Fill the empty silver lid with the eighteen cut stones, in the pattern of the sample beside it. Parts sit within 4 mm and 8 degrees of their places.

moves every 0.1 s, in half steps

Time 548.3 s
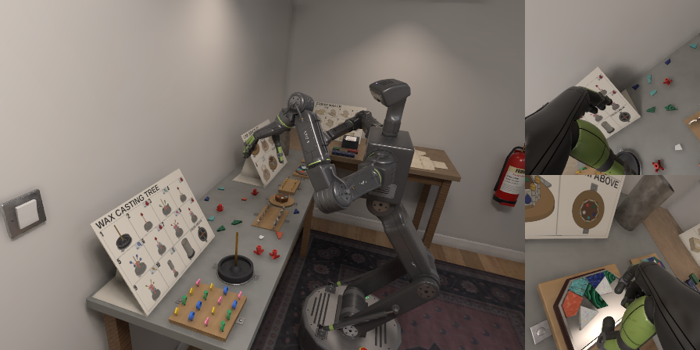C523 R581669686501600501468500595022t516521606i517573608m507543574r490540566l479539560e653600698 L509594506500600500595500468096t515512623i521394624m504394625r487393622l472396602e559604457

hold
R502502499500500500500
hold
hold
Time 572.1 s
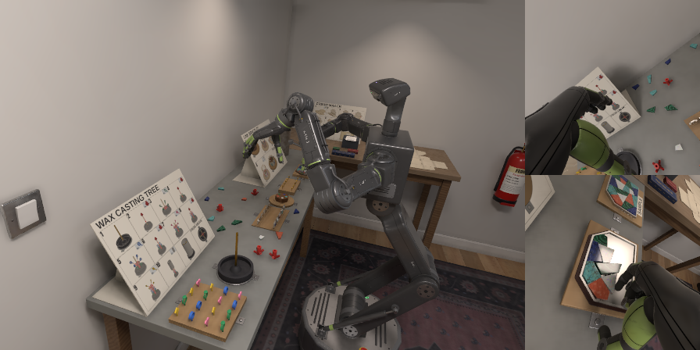C523 R574676672491599487555516582037t515510613i515583615m506543574r490540566l478539560e626604694 L508594506500600500595500468096t515512623i521394624m504394625r487393622l472396602e560603457

R496500501
hold
R499502502
hold
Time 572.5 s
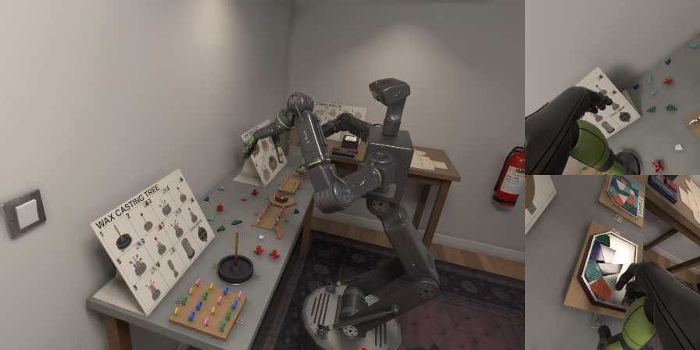C523 R574676672491599487555516582038t515510613i515583614m506543574r490540566l478539560e626604694 L508594506500600500595500468096t515512623i521394624m504394625r487393622l472396602e560603457

Ri501500500
hold
hold
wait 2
Ri501500501
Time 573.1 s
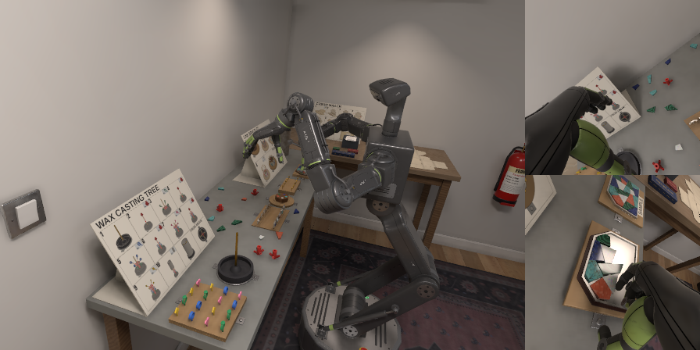C523 R574676672491599487555516582038t515510613i515583614m506543574r490540566l478539560e626604694 L508594506500600500595500468096t515512623i521394624m504394625r487393622l472396602e560603457

hold
R502500499
R504500499
R506496500
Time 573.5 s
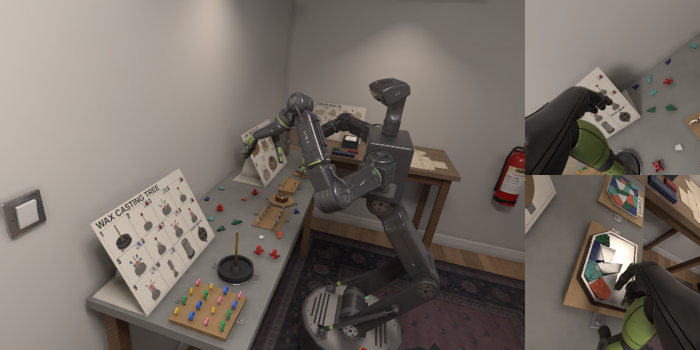C523 R574676672491599487555516582038t515510613i515584615m506543574r490540566l478539560e626604694 L508594506500600500595500468096t515512623i521394624m504394625r487393622l472396602e560603457

R504486501
R504482501500494500500
R502488501499482498500
R503496503500470500500i499500499
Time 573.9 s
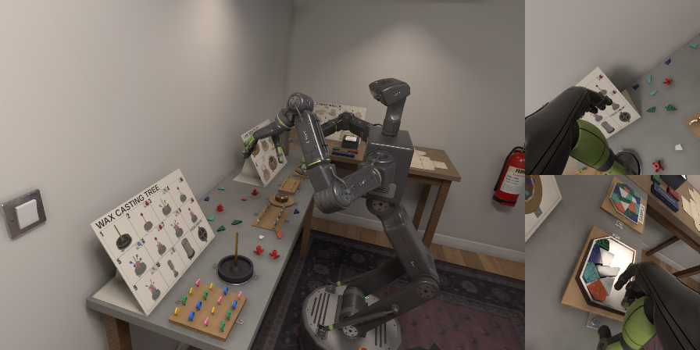C523 R574673673492599486547516587038t515510613i516583615m506543574r490540566l478539560e627603695 L508594506500600500595500468096t515512623i521394624m504394625r487393622l472396602e560603457

R503502503500466500500
R503502503500466500500
R502500506500466500500
R502500506500466500500
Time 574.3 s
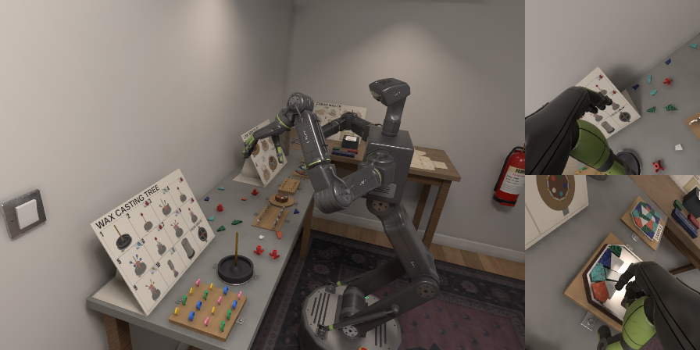C523 R574673673496599484523516596038t515510613i515583614m506543574r490540566l478539560e632602696 L508594506500600500595500468096t515512623i521394624m504394625r487393622l472396602e560603457

R503502503500466500500
R503502503500472500500
R502504501
hold
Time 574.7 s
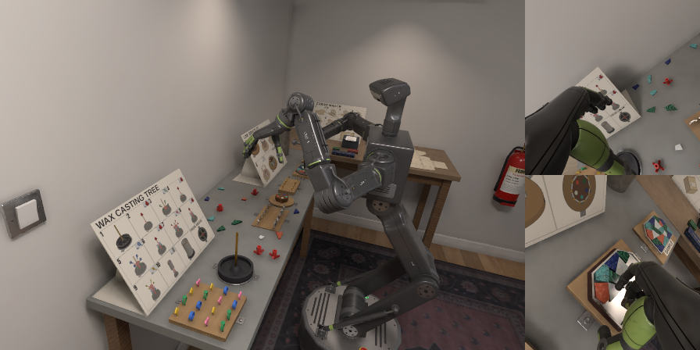C523 R575673674499599484507516598038t515510613i515583614m506543574r490540566l478539560e635603697 L508594506500600500595500468096t515512623i521394624m504394625r487393622l472396602e560603457

R502504499500500500500
hold
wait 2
R502506499
R500510500
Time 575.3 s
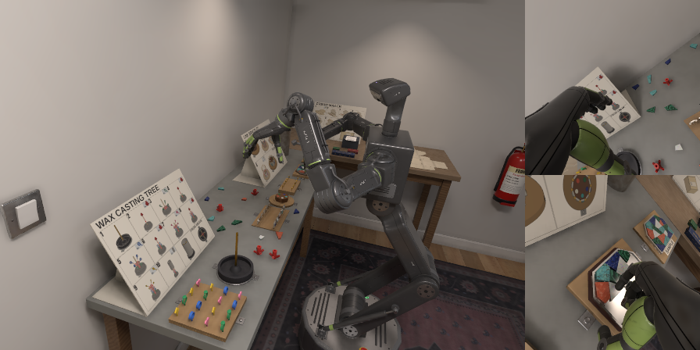C523 R575674674499599484507516598038t515510613i515583614m506543574r490540566l478539560e635603697 L508594506500600500595500468096t515512623i521394624m504394625r487393622l472396602e560603457

R500510500
R500508500
R502508499
R502508499
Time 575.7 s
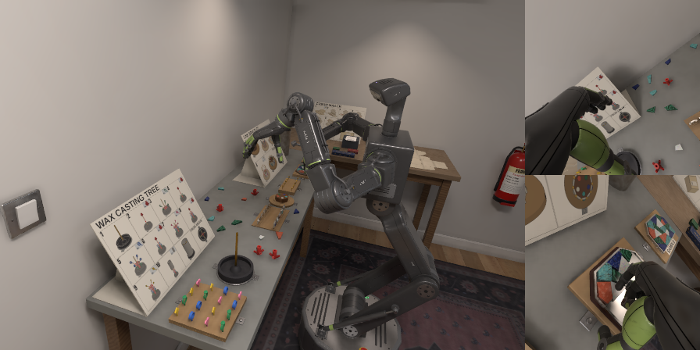C523 R574675674499599484507516598038t515510613i515583614m506543574r490540566l478539560e635603697 L508594506500600500595500468096t515512623i521394624m504394625r487393622l472396602e560603457

R502500499
R502500499i501500501
hold
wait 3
R502504499501500502500i499500500
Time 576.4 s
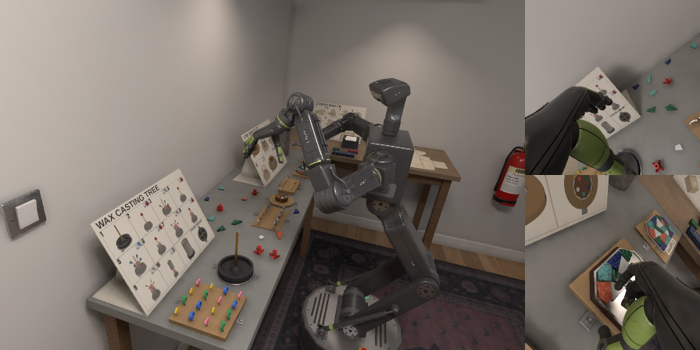C523 R574675674499599484507516598038t515510613i515583614m506543574r490540566l478539560e635603697 L508594506500600500595500468096t515512623i521394624m504394625r487393622l472396602e560603457

hold
R506504498
R508504500
R510504499
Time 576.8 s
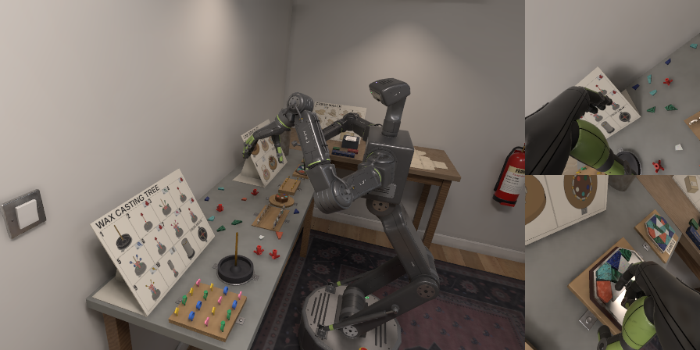C523 R575675674498599485507516599037t515510613i515583614m506543574r490540566l478539560e635603697 L508594506500600500595500468096t515512623i521394624m504394625r487393622l472396602e560603457

R510504499
R508504500i500501501
R508504500
R510504499
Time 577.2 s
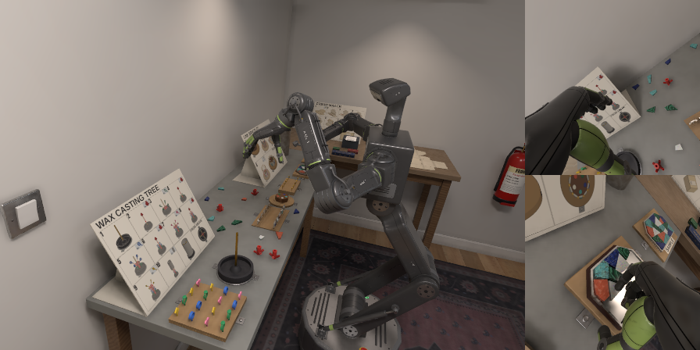C523 R576675674498599485507515599037t515510613i515582614m506543574r490540566l478539560e636604697 L508594506500600500595500468096t515512623i521394624m504394625r487393622l472396602e560603457

R510504499
hold
R504504499500500500500
R502500499
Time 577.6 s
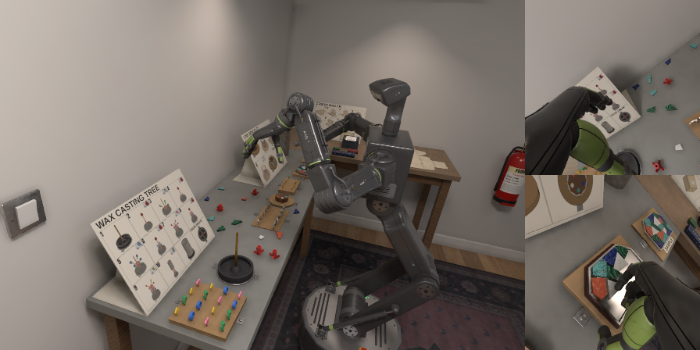C523 R577675673498599485507515599037t515510613i515582615m506543574r490540566l478539560e637604697 L508594506500600500595500468096t515512623i521394624m504394625r487393622l472396602e560603457

R502496501i500502500
R502490501
R499488498i500500499
R487492491500508500500i500499500
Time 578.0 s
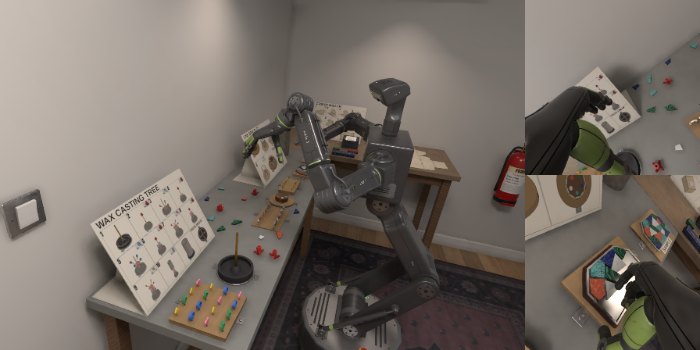C523 R577673673499599485507515599038t515510613i515584615m506543574r490540566l478539560e637603697 L508594506500600500595500468096t515512623i521394624m504394625r487393622l472396602e560603457

R475498486500514500500
R470502484500518500500
R472504483500516500500
R485504490500510500500
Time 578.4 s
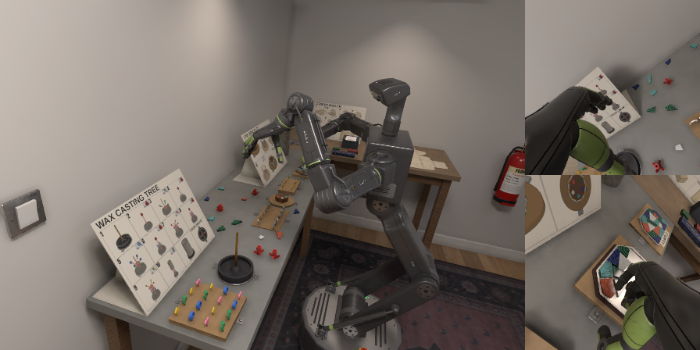C523 R571672670497599485519515597038t515510613i515583615m506543574r490540566l478539560e628603695 L508594506500600500595500468096t515512623i521394624m504394625r487393622l472396602e560603457

R497506497
hold
hold
hold
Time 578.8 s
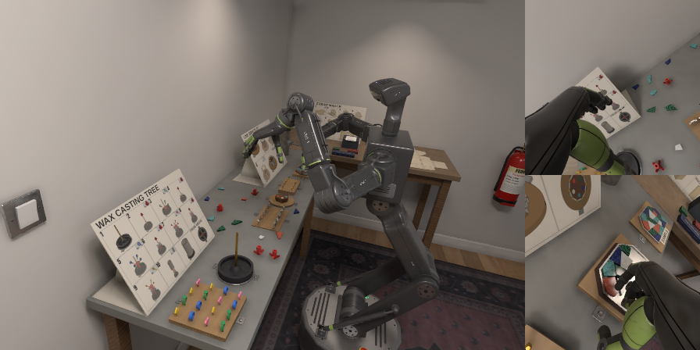C523 R571673669497599485520515597038t515510613i515583615m506543574r490540566l478539560e627604695 L508594506500600500595500468096t515512623i521394624m504394625r487393622l472396602e560603457

hold
R502504501
R502508501
R502512501
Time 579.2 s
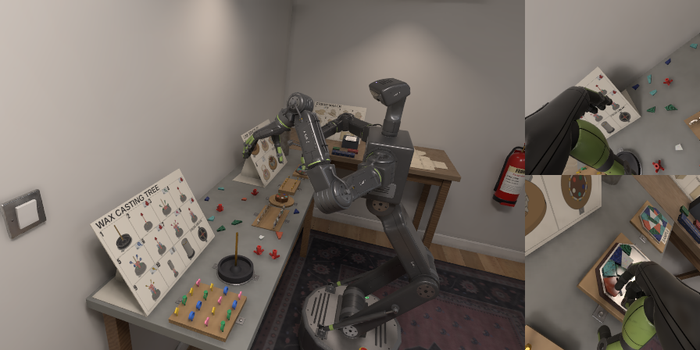C523 R571674670497599485520515597038t515510613i515583615m506543574r490540566l478539560e627604695 L508594506500600500595500468096t515512623i521394624m504394625r487393622l472396602e560603457

R502510501
R502508499
R502508499
R502502499
hold
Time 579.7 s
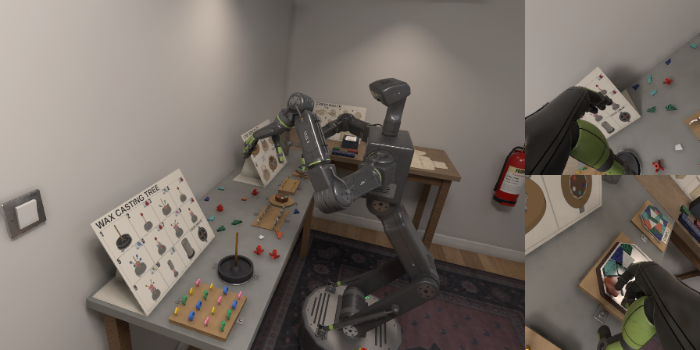C523 R571675670497599485520515597038t515510613i515583615m506543574r490540566l478539560e627604695 L508594506500600500595500468096t515512623i521394624m504394625r487393622l472396602e560603457

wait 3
R502502501
hold
R502504499498500501500
hold
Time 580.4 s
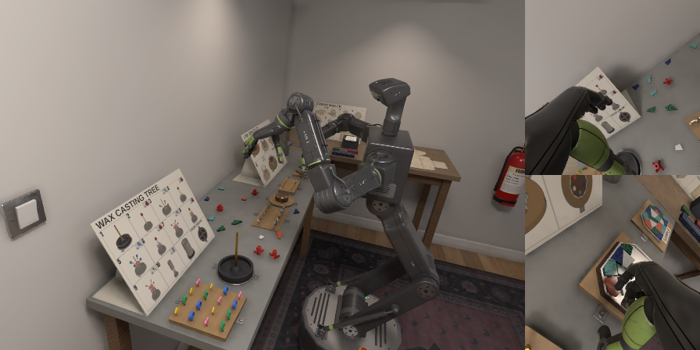C523 R571675670496599485520516597038t515510613i515583615m506543574r490540566l478539560e627604695 L508594506500600500595500468096t515512623i521394624m504394625r487393622l472396602e560603457

R501504498
R501504496
R500504492
R502504491
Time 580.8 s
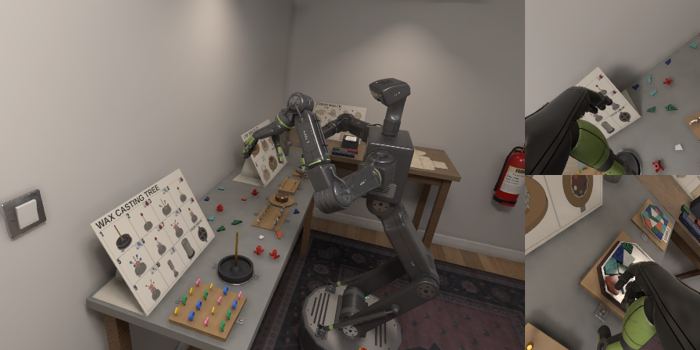C523 R570675669496599485520516597038t515510613i515584614m506543574r490540566l478539560e626605694 L508594506500600500595500468096t515512623i521394624m504394625r487393622l472396602e560603457

R502504491i500499500
R500504494
R501504496
hold
R502500499
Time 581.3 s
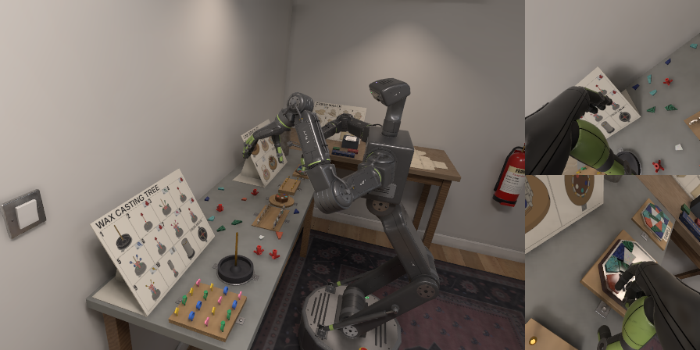C523 R570675668496599485520516597038t515510613i515583614m506543574r490540566l478539560e625605694 L508594506500600500595500468096t515512623i521394624m504394625r487393622l472396602e560603457

R502494499
R502490499
R504488505
R512494526
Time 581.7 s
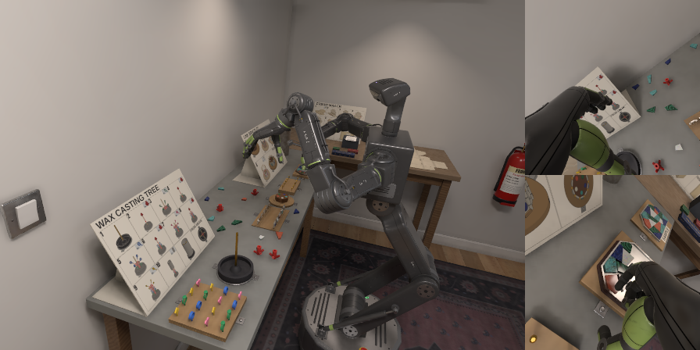C523 R570673668497599484520516597037t515510613i515583614m506543574r490540566l478539560e626604694 L508594506500600500595500468096t515512623i521394624m504394625r487393622l472396602e560603457

R518500549
R523504558
R523504558
R520504557
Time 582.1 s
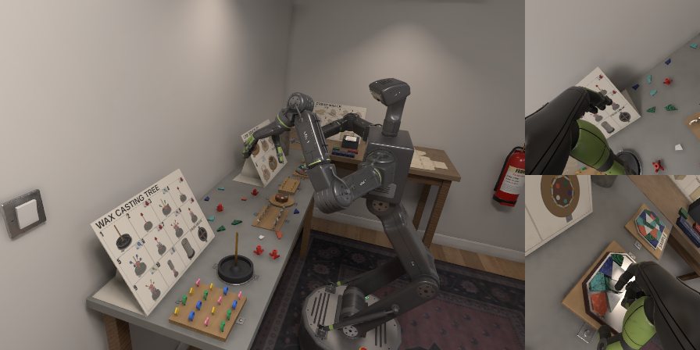C523 R574673679497599484520516597037t515510613i515583614m506543574r490540566l478539560e636604697 L508594506500600500595500468096t515512623i521394624m504394625r487393622l472396602e560603457

R520502555
R520502557
R519504551
R513506530
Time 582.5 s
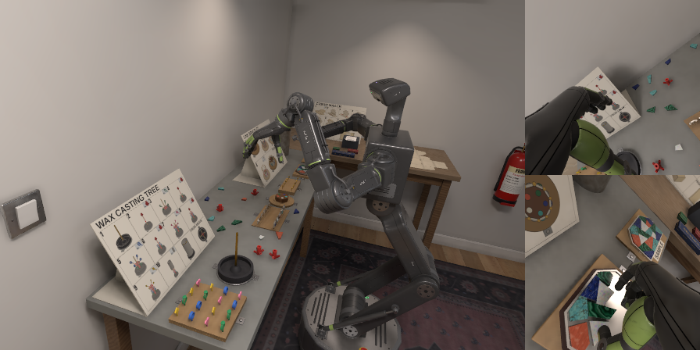C523 R578673691497599484520516597037t515510613i515583614m506543574r490540566l478539560e646604698 L508594506500600500595500468096t515512623i521394624m504394625r487393622l472396602e560603457

hold
hold
R501502498
hold
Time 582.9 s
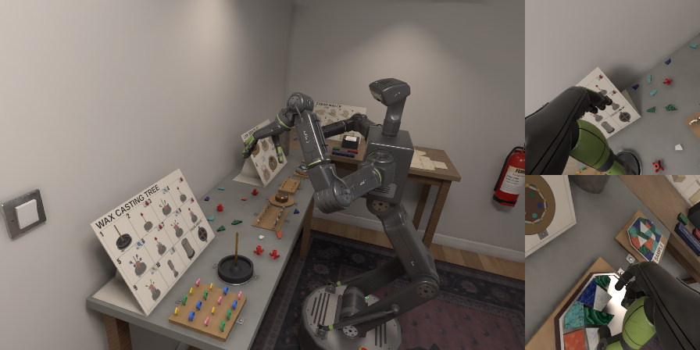C523 R579673692497599484520516597037t515510613i515583614m506543574r490540566l478539560e646604698 L508594506500600500595500468096t515512623i521394624m504394625r487393622l472396602e560603457

R502504499
R502508499
R501510498
R499512498e494494502
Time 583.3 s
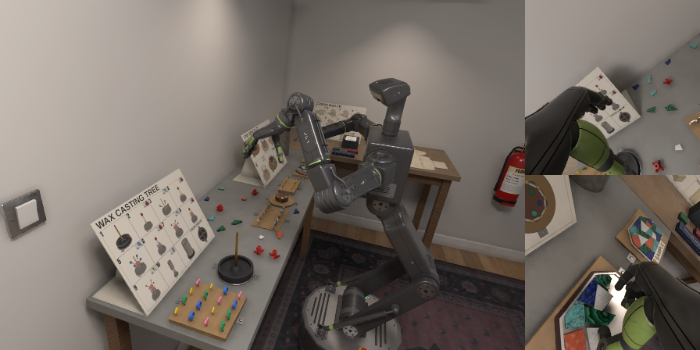C523 R579675692497599484520516597037t515510613i515583614m506543574r490540566l478539560e646605698 L508594506500600500595500468096t515512623i521394624m504394625r487393622l472396602e560603457

R499512498
R498510499
R498506499
R497502497
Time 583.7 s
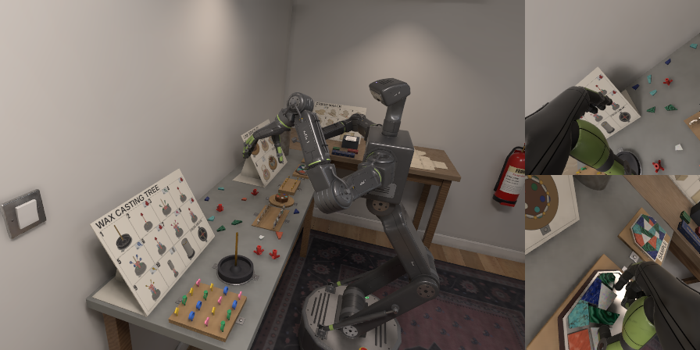C523 R578676692497599484520516597037t515510613i515583614m506543574r490540566l478539560e645604698 L508594506500600500595500468096t515512623i521394624m504394625r487393622l472396602e560603457

R495502497
R495502497
R495500497
R497500497
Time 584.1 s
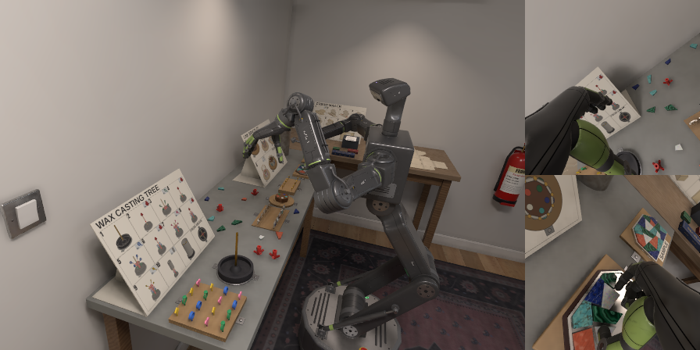C523 R577676691497599484520516597037t515510613i515583614m506543574r490540566l478539560e643604698 L508594506500600500595500468096t515512623i521394624m504394625r487393622l472396602e560603457

hold
R500502500
hold
hold
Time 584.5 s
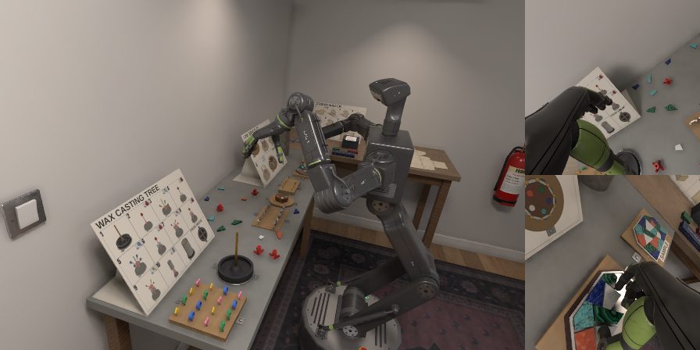C523 R576676691497599484520516597037t515510613i515583614m506543574r490540566l478539560e643604698 L508594506500600500595500468096t515512623i521394624m504394625r487393622l472396602e560603457

R504498501
R506494500
R506486500
R507480496500502500500t500504495i501494493
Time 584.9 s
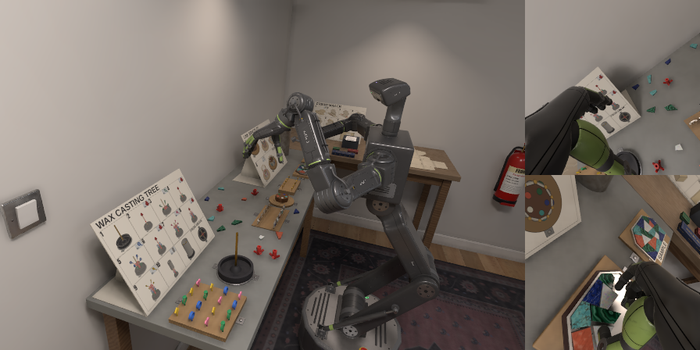C523 R577675691497599484520516597037t515510613i515583614m506543574r490540566l478539560e644604698 L508594506500600500595500468096t515512623i521394624m504394625r487393622l472396602e560603457

R509490489504506499500t502512493i502489493
R511502482506510498500t502512494i502489495
R510508478507512496500t501509497i501490499
R510508478507512496500t501509499i501488500
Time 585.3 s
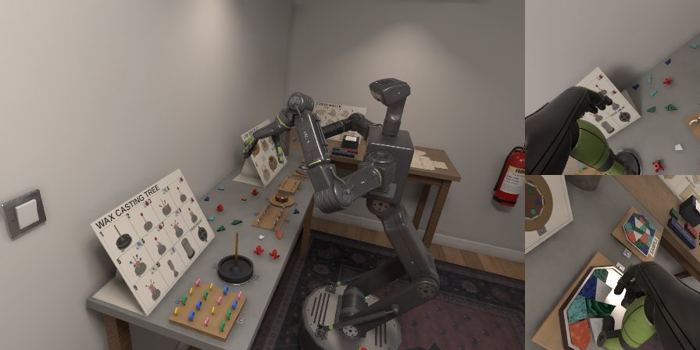C523 R579673688497599488527512596018t517523606i517570608m506543574r490540566l478539560e642604698 L508594506500600500595500468096t515512623i521394624m504394625r487393622l472396602e560603457

R510508478508512498500i501489500
R511506480508512498500t501505500i501495500
R511506480508512498500t500506500i500496500
R510508478508512498500t500505500i500499500
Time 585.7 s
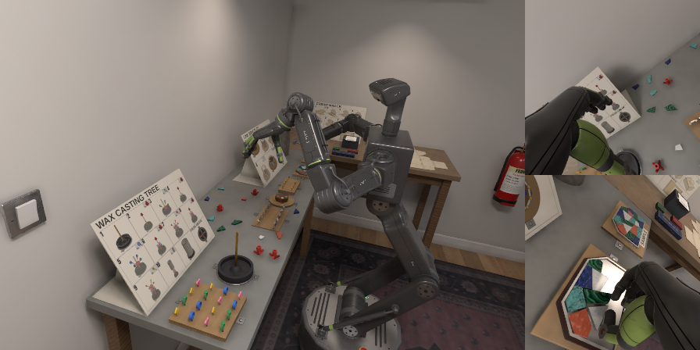C523 R581675684498600495536506593006t518531606i518560608m506543574r490540566l478539560e637605697 L508594506500600500595500468096t515512623i521394624m504394625r487393622l472396602e560603457

R513508480507512496500t500497499i501496499m500500499r500500499l501500499
R511508480507512496500t500499500i500499500m500500501r500500501l501500500
R507510488t500502500r500500501
R503510495t500503500
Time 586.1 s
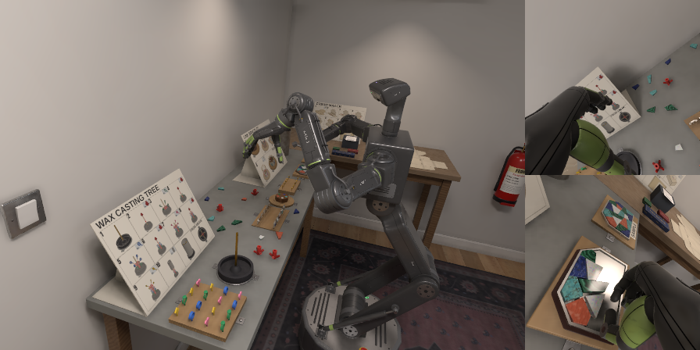C523 R583676680500600500543500590003t517532606i518558608m507543574r490540566l479539560e632607696 L508594506500600500595500468096t515512623i521394624m504394625r487393622l472396602e560603457

Rt500503500
Rt500501499i500497499m500500499r500500499l500500499
Rt500502500i500500499m500501500l500500499
R501502502t500501499i500498499m500500499
Rt500501500i500501500m500500501l500500501
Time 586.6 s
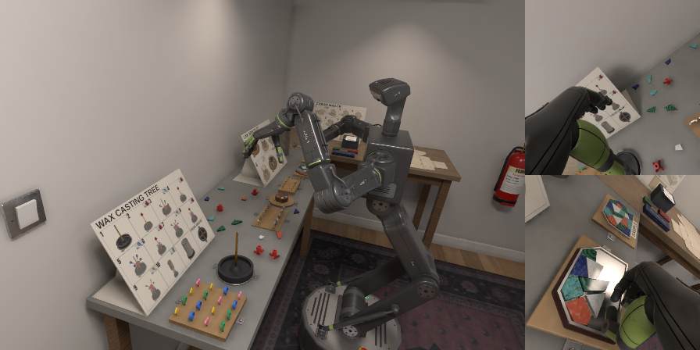C523 R583677680500600500543500590000t518535606i518557607m507544574r490540566l479539559e632607696 L508594506500600500595500468096t515512623i521394624m504394625r487393622l472396602e560603457

R502506499504500499500e489494497
R501512498510498497500t500500501
R499512498508500498500
R500512500504502499500
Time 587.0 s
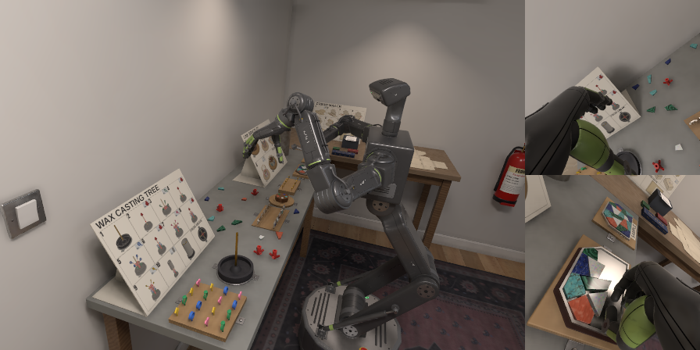C523 R583678680501600504542496591000t518536606i519558607m507543575r490540566l479539560e629607695 L508594506500600500595500468096t515512623i521394624m504394625r487393622l472396602e560603457

R499512502502504499500
R497508503500508500500
R496504501500510500500
R498502501500510500500
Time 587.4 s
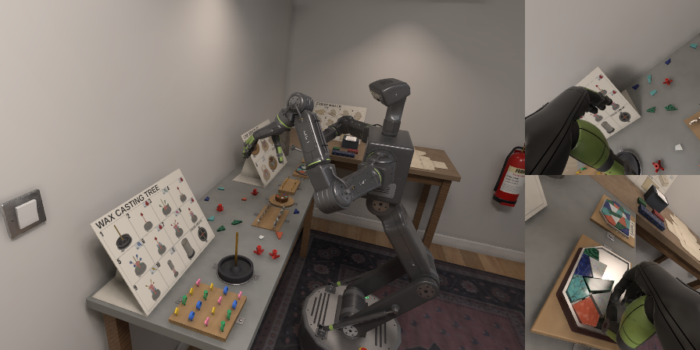C523 R582680681502600505547495588000t518536606i519558607m507543575r490540566l479539560e627608695 L508594506500600500595500468096t515512623i521394624m504394625r487393622l472396602e560603457

R498502501500510500500
R498502501500510500500
R500502500498508501500
hold
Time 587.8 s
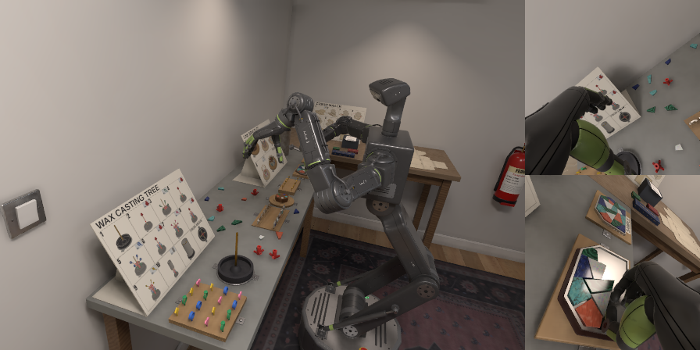C523 R581680681502600504553495585000t518536606i519558607m507543575r490540566l479539560e626608694 L508594506500600500595500468096t515512623i521394624m504394625r487393622l472396602e560603457

R502502501500502500500
hold
hold
R500500500
R498500501
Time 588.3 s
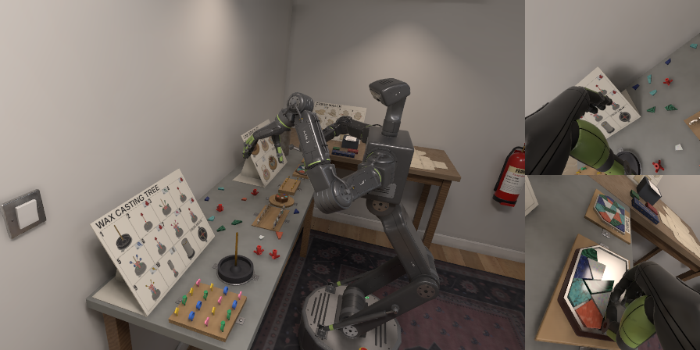C523 R581680681503600504554495584000t518536606i519558607m507543575r490540566l479539560e626608694 L508594506500600500595500468096t515512623i521394624m504394625r487393622l472396602e560603457

hold
hold
R504502499
R508500498
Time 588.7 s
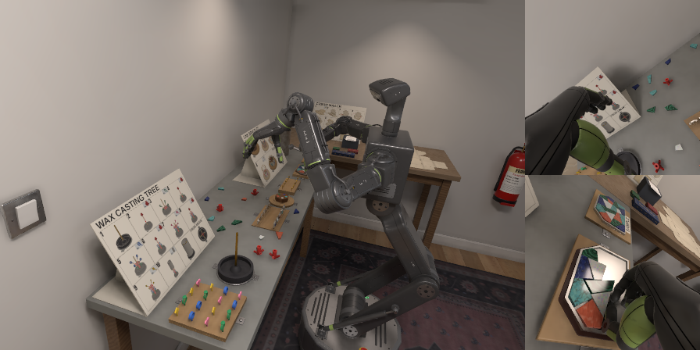C523 R581679681503600504554495584000t518536606i519558607m507543575r490540566l479539560e626608694 L508594506500600500595500468096t515512623i521394624m504394625r487393622l472396602e560603457

R508492498
R506486498
R504490499
hold
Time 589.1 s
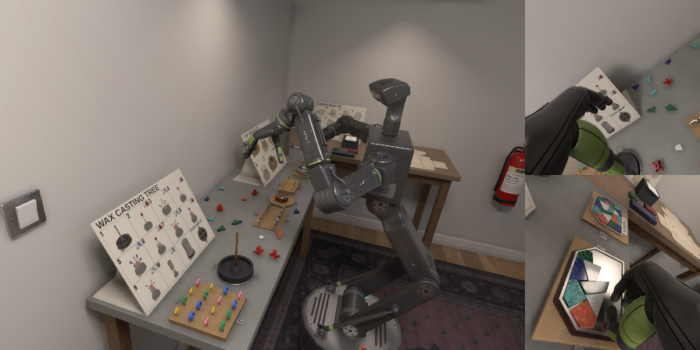C523 R582677680503600504554495584000t518536606i519558607m507543575r490540566l479539560e627607695 L508594506500600500595500468096t515512623i521394624m504394625r487393622l472396602e560603457

hold
hold
R496488495500494500500t500490500i499510500
R488472487500488500500
R468472468500480500500e469474492
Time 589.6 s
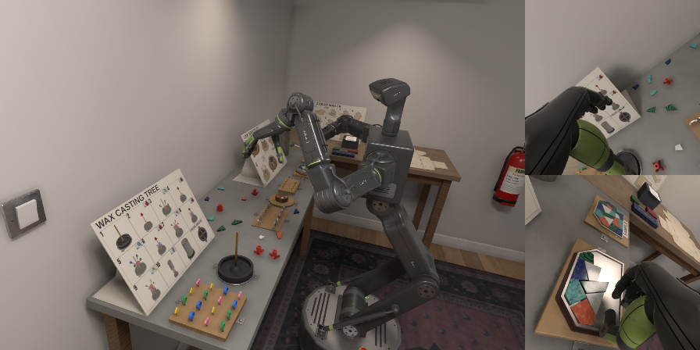C523 R580674679502600504550495586011t518528606i518565608m507543575r490540566l479539560e626606694 L508594506500600500595500468096t515512623i521394624m504394625r487393622l472396602e560603457

R448480448500470500500e444466481
R430486431498462501500e424464468
R422494423498458501500e414462456
R419498421500458500500t499500500e417472451
